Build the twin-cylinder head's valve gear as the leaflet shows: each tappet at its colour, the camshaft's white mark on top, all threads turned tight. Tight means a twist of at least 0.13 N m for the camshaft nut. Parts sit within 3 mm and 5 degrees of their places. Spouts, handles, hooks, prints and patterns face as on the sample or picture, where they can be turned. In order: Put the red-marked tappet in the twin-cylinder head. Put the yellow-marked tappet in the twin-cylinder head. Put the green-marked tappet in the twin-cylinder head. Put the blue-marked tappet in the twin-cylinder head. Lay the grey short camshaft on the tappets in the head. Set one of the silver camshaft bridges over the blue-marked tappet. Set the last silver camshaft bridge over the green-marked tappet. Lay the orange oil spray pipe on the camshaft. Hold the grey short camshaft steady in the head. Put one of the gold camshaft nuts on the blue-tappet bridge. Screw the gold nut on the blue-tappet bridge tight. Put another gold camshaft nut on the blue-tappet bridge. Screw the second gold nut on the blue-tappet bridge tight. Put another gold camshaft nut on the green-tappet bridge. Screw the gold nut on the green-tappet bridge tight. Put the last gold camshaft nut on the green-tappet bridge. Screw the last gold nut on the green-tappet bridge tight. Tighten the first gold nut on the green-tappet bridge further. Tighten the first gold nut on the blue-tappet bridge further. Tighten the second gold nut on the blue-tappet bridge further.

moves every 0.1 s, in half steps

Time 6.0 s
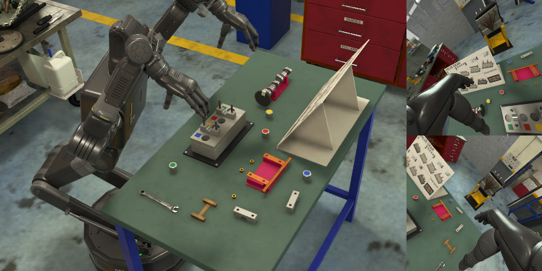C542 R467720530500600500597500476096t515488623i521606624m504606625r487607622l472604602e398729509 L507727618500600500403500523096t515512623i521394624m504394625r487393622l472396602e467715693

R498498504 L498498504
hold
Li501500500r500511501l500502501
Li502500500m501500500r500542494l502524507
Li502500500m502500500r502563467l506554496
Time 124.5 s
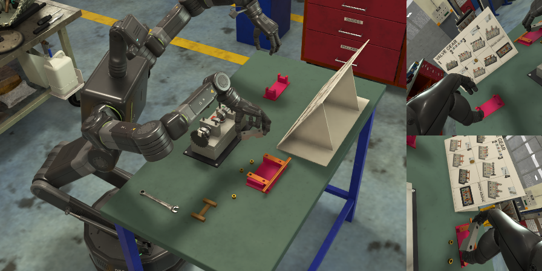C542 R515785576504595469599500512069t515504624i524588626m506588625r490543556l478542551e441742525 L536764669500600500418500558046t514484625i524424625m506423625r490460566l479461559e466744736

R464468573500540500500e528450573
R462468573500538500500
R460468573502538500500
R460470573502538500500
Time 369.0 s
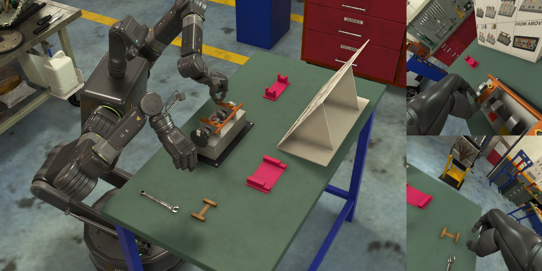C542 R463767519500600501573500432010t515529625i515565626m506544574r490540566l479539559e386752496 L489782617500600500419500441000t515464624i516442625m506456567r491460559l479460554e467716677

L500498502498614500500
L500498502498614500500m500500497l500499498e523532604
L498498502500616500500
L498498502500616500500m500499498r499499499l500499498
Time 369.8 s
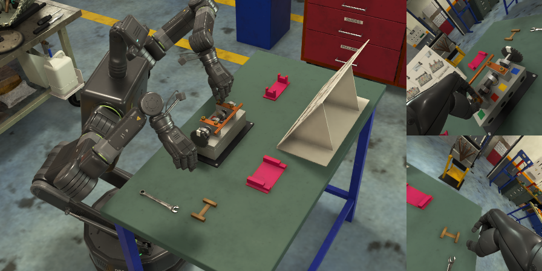C542 R463766519500600500573500432010t515529625i515565626m506544574r490540566l479539559e386753496 L489782617500600501445499584001t514464624i516442625m506455563r490457556l478458551e477738715

Re502500500 L498498502500604500500e545612508
L498498502498608500500e558638477
L500500502500612500500t503488496i502511496
L500498502500612500500t503489496i502510496
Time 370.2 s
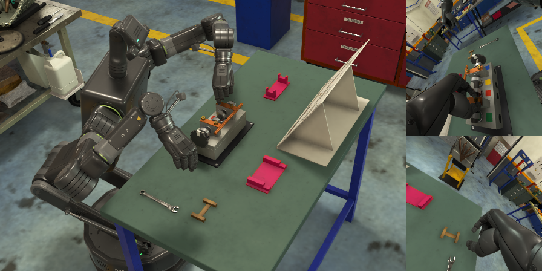C542 R463767519500600500573500432010t515529625i515565626m506544574r490540566l479539559e386753496 L489782617500600501521499598001t516464624i516442625m506455563r490457556l478458551e487761712

L498498502500604500500t502490497
L498498502498590500500
L496498502498562500500t501488496i501512496
L498498502500528500500i502512496
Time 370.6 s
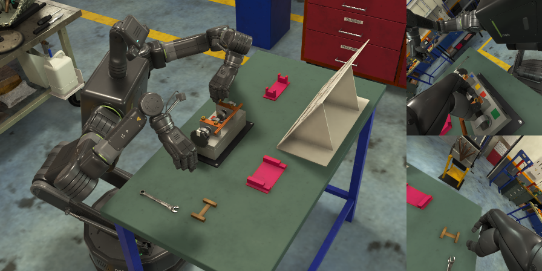C542 R463767519500600500573500432010t515529625i515565626m506544574r490540566l479539559e386753496 L489782617499600500570501572001t515464624i516442625m506455563r490457556l478458551e492767700

Lt502487496
hold
hold
L498498504500490500500t501494498i501506498
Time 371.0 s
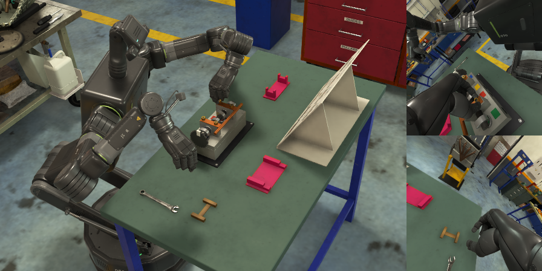C542 R463767519500600500573500432010t515529625i515565626m506544574r490540566l479539559e386753496 L489782617499600500570500572001t516464624i517442625m506455563r490457556l478458551e492767699

L498496504500478500500t500501500i499500500
L498496504500452498500i500499500
L498498504500420498500t501501500i500498500
L498498504500402500500t501502500i500498500e476470568
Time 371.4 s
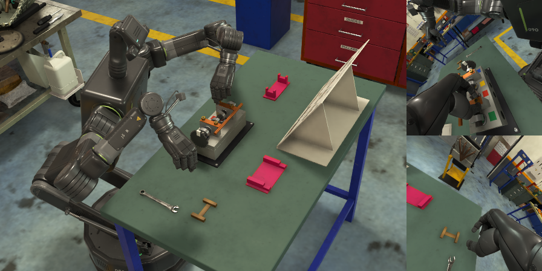C542 R463767519500600500573500432010t515529625i515565626m506544574r490540566l479539559e386753496 L489782617500600501533499594004t515466624i517440625m506455563r490457556l478458551e490765707

L498498504498394500500t500502500i499497500
L500498502498392500500t500502500
L498498502498394500500
L498498502500394500500t500502500m500501503r500502502l500501502
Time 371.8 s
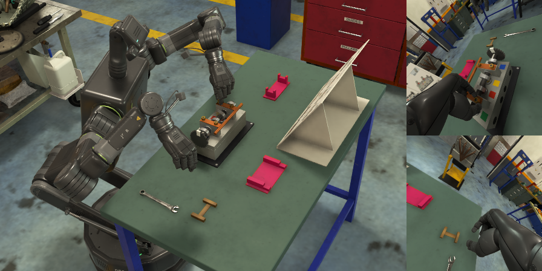C542 R463766519500600500573500432010t515529625i515565626m506544574r490540566l479539559e386753496 L489782617500600500458500591007t515468624i516437625m506455563r490457556l478458551e485756716

L498498502500394500500m500502504r500501504l500501503e488430471
L498496500498390500500m500501508r500503504l501502506
L498496500498386500500i500499500r500501505
L498498502500386500500r500501505l500500503e492432405
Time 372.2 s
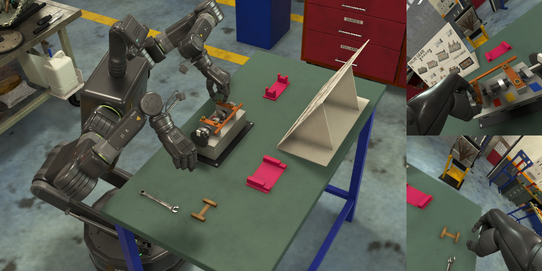C542 R463767519500600500573500432010t515529625i515565626m506544574r490540566l479539559e386753496 L489782617500600500405500532008t515470624i516436625m506457571r490460562l479461557e483741706

L498498502500384500500m500500502r500500504l500500502e481426398
L498498502502386500500m500500502l500500502e453404400
L498498502502384500500i499500500m500500502r500500502e433398398
L498496502500384500500m500500502e445432399
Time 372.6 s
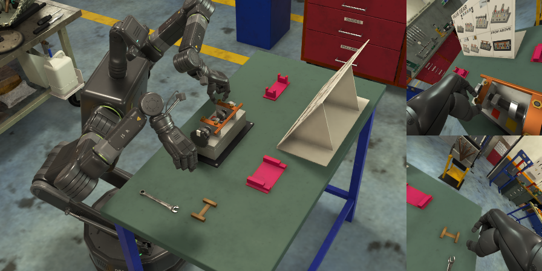C542 R463767519500600500573500432010t515529625i515565626m506544574r490540566l479539559e386753496 L489782617500600500413500451008t515470624i515436625m506457573r490460565l478461559e474722685

L498498502500386500500l500500501e458462408
L500500504500386500500e459474414
L500498502500386500500e465484423
L498496500500392500500e493510443
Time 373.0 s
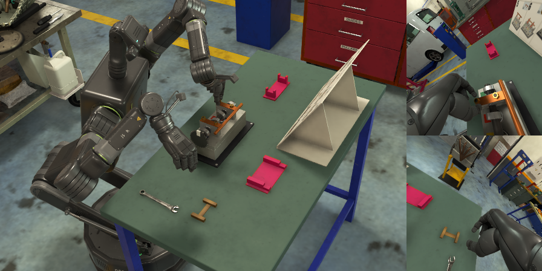C542 R463767519500600500573500432010t515529625i515565626m506544574r490540566l479539559e386753496 L489782617500600500478500402008t515470624i515436625m506457574r490460566l478461559e466716667

L496498502500406500500
L498500504500428500500e487500467
L500498504500462500500
Le485490487
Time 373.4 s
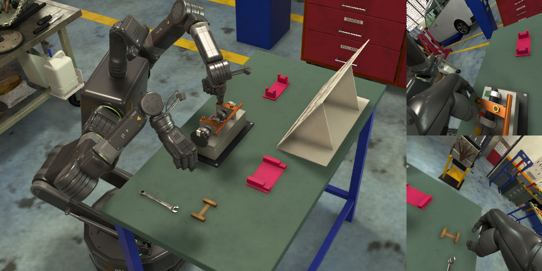C542 R463766519500600500573500432010t515529625i515565626m506544574r490540566l479539559e386753496 L489782617500600500521500402008t515470624i515436625m506457574r490460566l478461559e464717661

L496500502
hold
Lt500497500i501503500
L500498502500502500500t500496500i501504500
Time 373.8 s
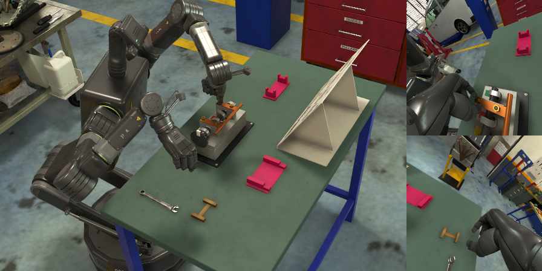C542 R463767519500600500573500432010t515529625i515565626m506544574r490540566l479539559e386752496 L489782617500600500520500402006t515468624i516437625m506457574r490460566l478461559e464716660

L500498502500506500500t500496500i501505500e506506503
L498498504500508500500t500499500i500501500e509508507
L498500504498512500500t500495499i500505499m500500499r500500499l501500499e511508509
L498498502498520500500t501490497i501510497m500500497r500500497l501500498e513508511
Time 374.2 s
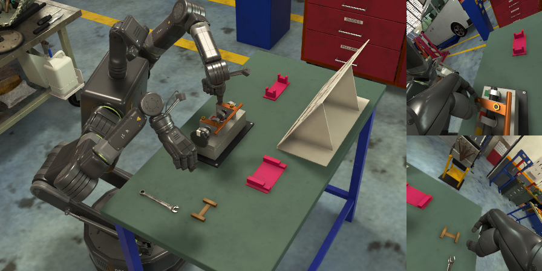C542 R463767519500600500573500432010t515529625i515565626m506544574r490540566l479539559e386753496 L489782617500600500513500401002t516465624i516441625m506457573r490460565l479461559e465717662

L498498502500536500500t501486495i502513495l501500497
L498498504500556500500m500500497r500500497
L498498504500576498500i502512496m500500497r500500497l501500498
L500498504500596500500t501487496m500500497r500500497l500500498e494482544
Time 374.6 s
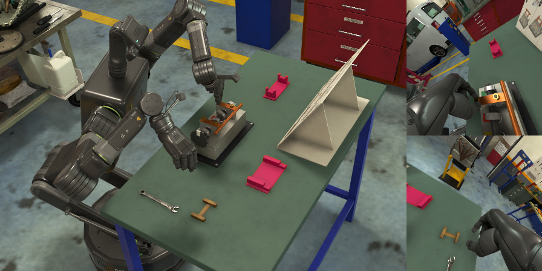C542 R463767519500600501573500432010t515529625i515565626m506544574r490540566l479539559e386753496 L489782617500600500467500406000t516464623i516442625m506457569r490460561l479460556e466717666

L500498504500610500500m500500497r500500497l500500498
L498496504500614500500e517502578
L500498504498614500500m500500497r500499497l500499498
L500498502498614500500
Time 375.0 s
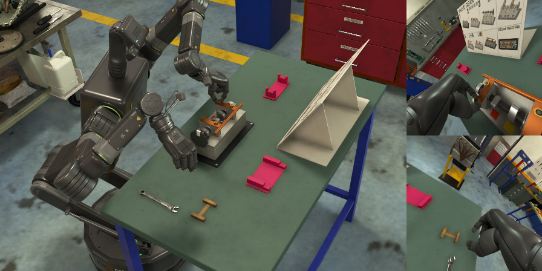C542 R463767519500600501573500432010t515529625i515565626m506544574r490540566l479539559e386753496 L489782617500600500408500461000t516464624i516442625m507456566r490459558l479460553e469716682

L500498502500614500500m500500497l500499498e523532604
L500498502500614500500t501488496r499499498l500499498
L498498502500614500500e525560605
L498498502500612500500m500499498r500499499l500499499
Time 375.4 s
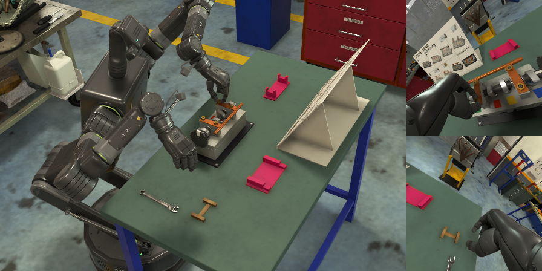C542 R463766519500600500573500432010t515529625i515565626m506544574r490540566l479539559e386753496 L489782617500600501409500542000t515464624i516442625m507456564r490459556l478459551e474726704

L498498502500610500500
L498498502500604502500m500499499r500498500e521576560
L498498502498602500500e527584536
Re502500500 L498498502498604500500e548618506
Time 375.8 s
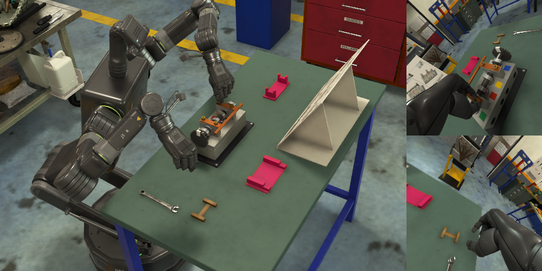C542 R463767519500600500573500432010t515529625i515565626m506544574r490540566l479539559e386753496 L489782617500600500463500593001t515464624i516442625m507455563r490457556l478458551e479742717

L498498502500608500500t502489497i502511496e559636473
L500498502500612500500
L498498502500614500500
L498498502498606500500i502510496
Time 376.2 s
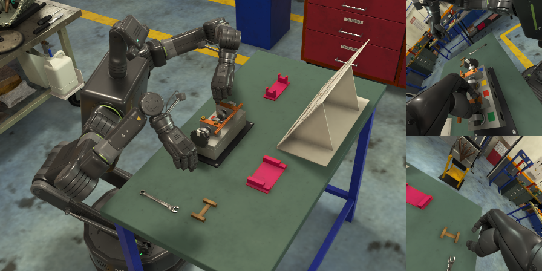C542 R463767519500600500573500432010t515529625i515565626m506544574r490540566l479539559e386753496 L489782617500600500542500591001t515464624i516442625m507455563r490457556l478458551e489764709

L498498502498590500500t500491497
L498496502500556500500i501509497
L498496502500524500500t501490497i501510497
Lt502487496i502512496
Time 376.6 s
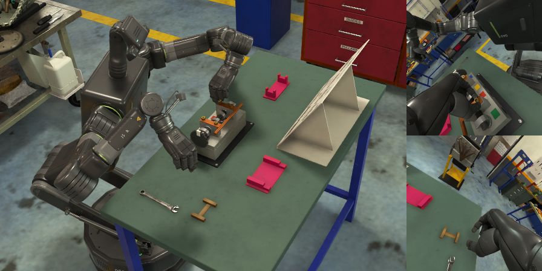C542 R463767519500600500573500432010t515529625i515565626m506544574r490540566l479539559e386753496 L489782617499600500570501571001t515464624i516442625m507455563r490457556l478458551e492767699

L498498502500500498500t502488496i502511496
L498498502t501489496i501510496
Lt501491497i500509497
L498496502500490500500t501496499i501504499
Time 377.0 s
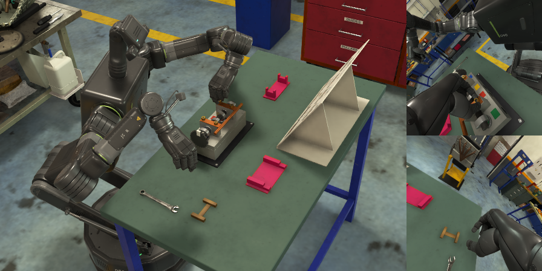C542 R463767519500600500573500432010t515529625i515565626m506544574r490540566l479539559e386753496 L489782617500600500570500572001t515465624i516442625m507455563r490457556l478458551e492767699

L498496502500476500500t500499500i501499500
L498496504500448500500t500501500i501499500
L498496504500418500500t500501500i500498500e480478567
L498498504500400500500t501502500i500497500
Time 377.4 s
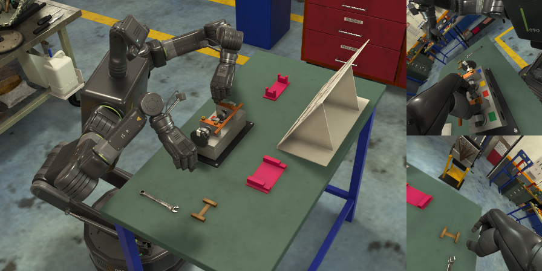C542 R463767519500600501573500432010t515529625i515565626m506544574r490540566l479539559e386753496 L489782617500600501531499595004t514467624i517440625m507455563r490457556l478458551e489765707

L498498504500392500500t501502500i500497500
L500498502498392500500i500497500
L500498502498394500500i499499500
L498498502500394500500t500502500m500501505r500500503l500500502
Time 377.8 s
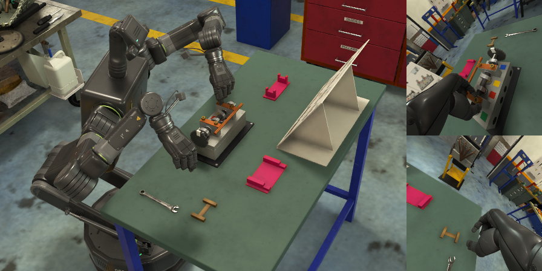C542 R463766519500600500573500432010t515529625i515565626m506544574r490540566l479539559e386753496 L489782617500600500456500590007t515468624i516437625m507455563r490457556l478458551e484755716

L498498502500392500500i499500500m500501506r500502506l501502505e489428469
L498498500500390500500r500501503l500502503
L498496502500388500500i499499500r500502505l501502505
L498500502500386500500m500500502r500502503l500501504e490432407
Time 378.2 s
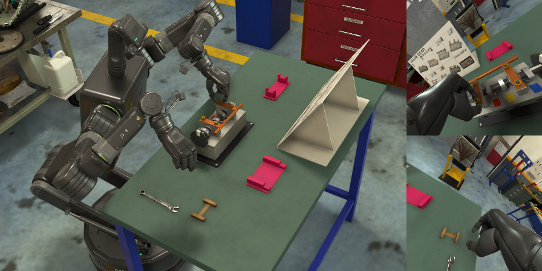C542 R463767519500600500573500432010t515529625i515565626m506544574r490540566l479539559e386752496 L489782617499600500405500531009t515470624i515436625m507456569r490459562l478461556e483741705

Re500498502 L498498500500386498500r500502503e477422400
L498498502502384500500m500500502r500500502e449400399
L496496504502384500500m500500502r500500502l501500501e435402398
L498496504500384500500m499500502e450440403
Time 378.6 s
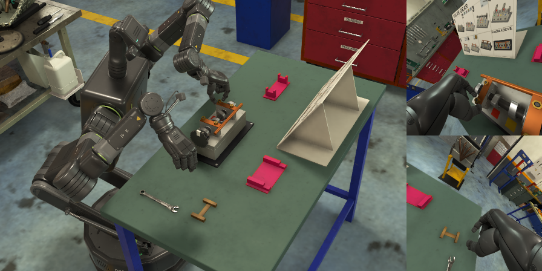C542 R463766519500600500573500432010t515529625i515565626m506544574r490540566l479539559e385752496 L489782617500600500414500450009t515470624i515436625m507457571r490460565l479461559e474722685

L498498502500384500500m499500502e458464406
L500500502500386500500m500500502e463478414
L500498502500386500500m500500502e467486423
L498496502500394500500m500500502e491508443
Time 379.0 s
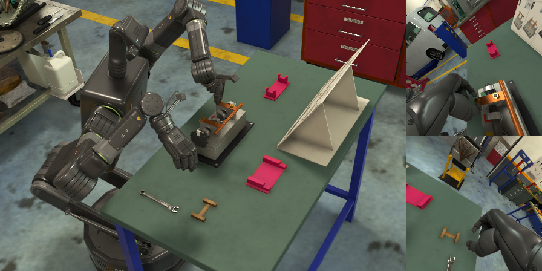C542 R463767519500600500573500432010t515529625i515565626m506544574r490540566l479539559e386752496 L489782617500600500480500402009t515470624i515436625m506457573r490460566l479461559e466716667

L496498502500408500500
L498502502500432500500e485500467
L500498502500464500500
hold
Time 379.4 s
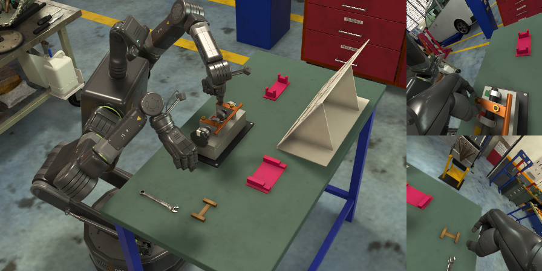C542 R463767519500600500573500432010t515529625i515565626m506544574r490540566l479539559e386752496 L489782617500600500521500402009t515470624i515436625m506457574r490460566l479461559e464717660

hold
hold
hold
L498500504500502500500t500498500
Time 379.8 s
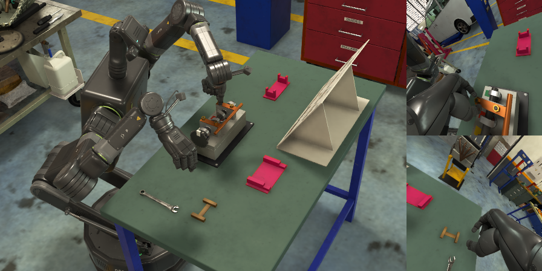C542 R463767519500600500573500432010t515529625i515565626m506544574r490540566l479539559e386752496 L489782617500600500520500402009t515470624i515436625m506457574r490460566l479461559e464717660

L498500504500504500500t500495500i500504500
L498498502500508500500t500495500
L498498502500510500500i501504500e508504505
L498498502500520500500i500501500e515510511
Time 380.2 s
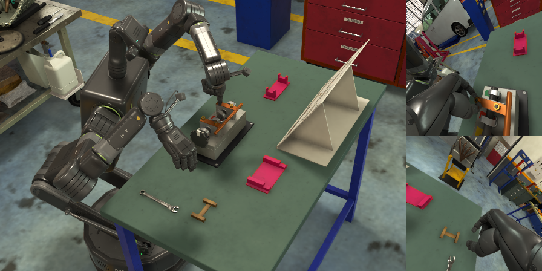C542 R463766519500600500573500432010t515529625i515565626m506544574r490540566l479539559e386752496 L489782617500600500514501401003t515466625i516440625m506457574r490460566l479461559e465717661

L500498504498532500500t501494498i501504499m500500499r500500499l500500499e519510516
L500498504498552500500t501489496i501509497m500500497r500500497l500500497e502496518
L498496504500572500500t501486495i502512496
L498498504500592498500m500500497r500500497e493482538
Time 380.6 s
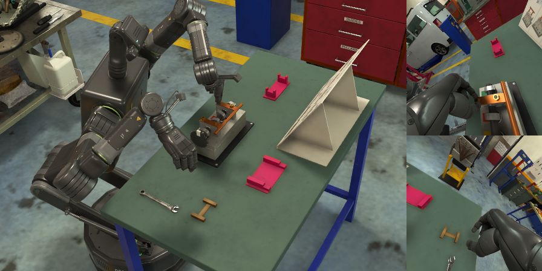C542 R463767519500600501573500432010t515529625i515565626m506544574r490540566l479539559e386752496 L489782617500600500471500404000t516464624i516441625m506457571r490460563l479461557e466717666

L500498504500606500500t501487496i502511496m500500497r500500497l501499498
L500496504500612500500m500500497l501499498
L500498504500614500500m500500497r500500497l501499498
L500498504498614500500m500500497l500500498
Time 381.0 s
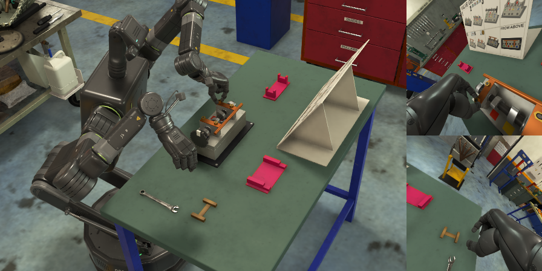C542 R463766519500600501573500432010t515529625i515565626m506544574r490540566l479539559e386752496 L489782617500600501410500457000t515464624i516442625m506457568r490460560l479460554e468716681

L500496504498616500500m500500497r500499497l500500498
L500498502500616500500
L498498502500614500500m500500497l500499498e525558605
L498498502500612500500
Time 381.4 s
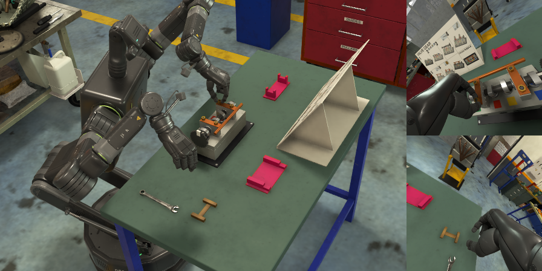C542 R463766519500600500573500432010t515529625i515565626m506544574r490540566l479539559e385752496 L489782617500600501408500539000t515464624i516441625m507456564r491459557l479459552e474725703

L498498502498610500500m500499498r499499499
L500498502498606502500e521578564
L500496502500602502500e525578538
L498496500500604500500i502512496r500498499l500499499e547612510
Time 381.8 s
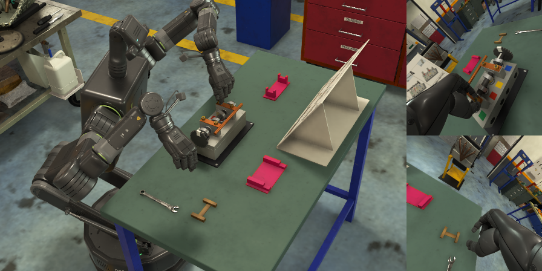C542 R463766519500600500573500432010t515529625i515565626m506544574r490540566l479539559e385752496 L489782617500600501460499592000t515464624i516441625m507456563r490458557l478459551e478741717

L498496500498606500500e558636479
L500498502500610500500e550614456
L498498502500614500500
L496498500500608500500
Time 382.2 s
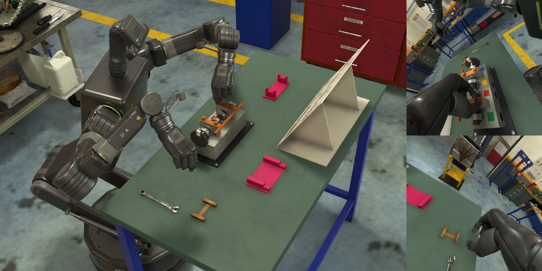C542 R463766519500600500573500432010t515529625i515565626m506544574r490540566l479539559e385752496 L489782617500600500538500592000t515464624i516441625m507456563r490457556l478458551e488764710

L498498500500594500500
L498498502500566500500
L496498502500530500500
hold
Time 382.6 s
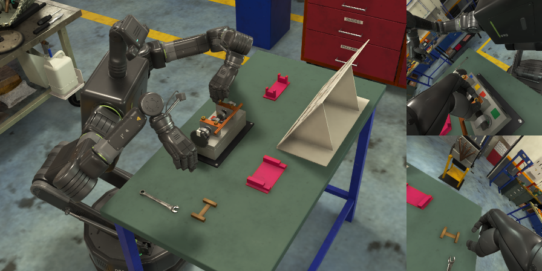C542 R463767519500600500573500432010t515529625i515565626m506544574r490540566l479539559e385752496 L489782617499600499570501572000t515464624i516442625m507456563r490457556l478458551e492767699

hold
hold
L498496502500486498500t501494498i500506498
L498496502500468498500t501500500i500499500e494488528
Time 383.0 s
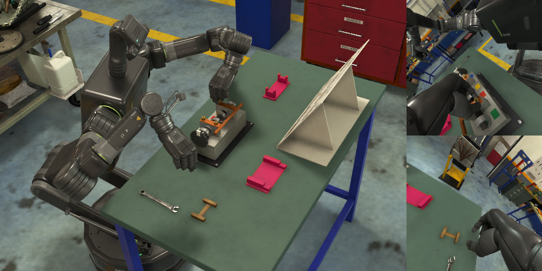C542 R463767519500600500573500432010t515529625i515565626m506544574r490540566l479539559e385752496 L489782617500600500565500576001t515465624i516442625m507456563r490457556l478458551e492767700

L498496502500438500500t500501500
L498496504500412500500t500501500i500498500
L498498504500398500500t501501500i500498500
L498498504500394500500t501502500i500497500e473456554
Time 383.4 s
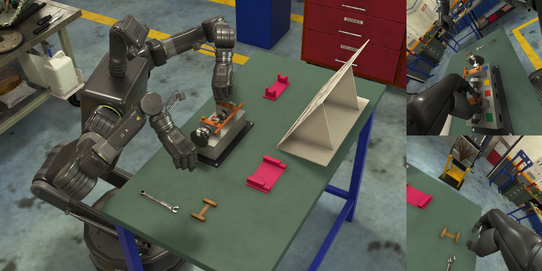C542 R463766519500600500573500432010t515529625i515565626m506544574r490540566l479539559e385752496 L489782617500600501507499600005t515467624i516439625m507456563r490457556l478458551e488763711

L498498502500392500500
L498498502500394500500
L498498502498394500500t500502500m500501504r500500503l500501501
L498498502498392500500i499500500m500501507r500503506l501502505e489430461
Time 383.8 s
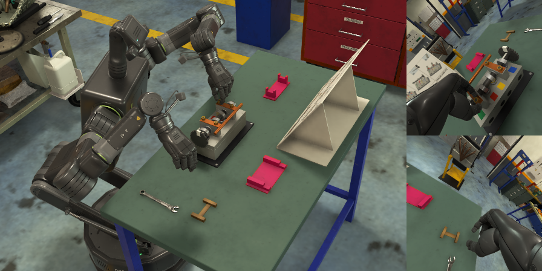C542 R463767519500600500573500432010t515529625i515565626m506544574r490540566l479539559e385753496 L489782617500600500435500576007t515469624i516437625m507456565r490457557l478459551e484751714

L500496502500388500500m500502505r500502504l500502504
L500496502500388500500i499499501m500500505r500503504
L498498500500386500500m500499505r500502503l501502503e488430403
L496500500502384500500m500499504e469412399
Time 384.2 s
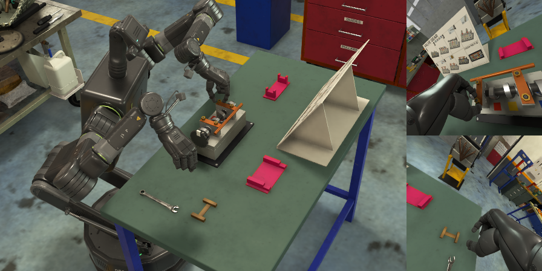C542 R463767519500600500573500432010t515529625i515565626m506544574r490540566l479539559e385752496 L489782617500600499400500504008t515470624i515436626m507457572r490461563l479461556e482736699

L496498502502386500500r500500502l501501503e441396396
L498498504502384500500e439414398
L500496504500384498500m500500501r500499501e454450404
L500498502500384500500r500499501l500499501e462470408
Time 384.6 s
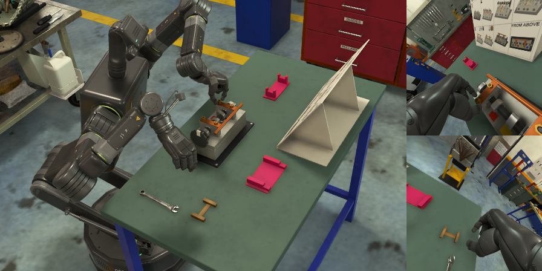C542 R463767519500600500573500432010t515529625i515565626m506544574r490540566l479539559e385752496 L489782617500600500431500428008t515470624i515436626m507457574r490460565l479462558e471719678

L498500502500386500500r500499502e461478416
L498498502500388500500l500499501e472492429
L498496502500398500500l500500501e502516452
L498498502500412500500e497510462
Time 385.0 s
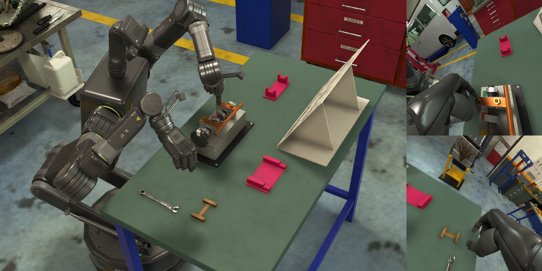C542 R463766519500600500573500432010t515529625i515565626m506544574r490540566l479539559e386752496 L489782617500600500502500400008t515470624i515436626m507457574r490459566l479461559e467717664

L498500504500440500500e479494468
hold
L498496502500496500500
hold
